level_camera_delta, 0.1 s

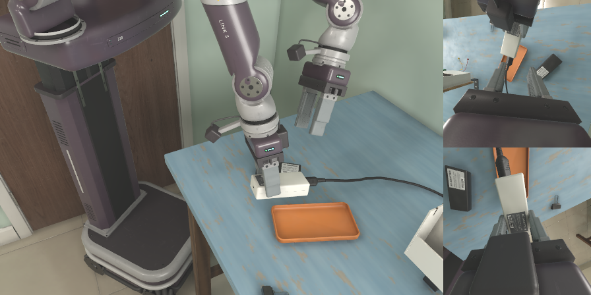R 95 531 500, 19 97 -15, 19 -18 -96, 47. L 180 454 584, -23 88 -43, -32 35 88, 46. Camera 666, 0 66 75, 100 0 0

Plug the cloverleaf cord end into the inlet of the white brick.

R542528495513509493490 L500499501500500500500
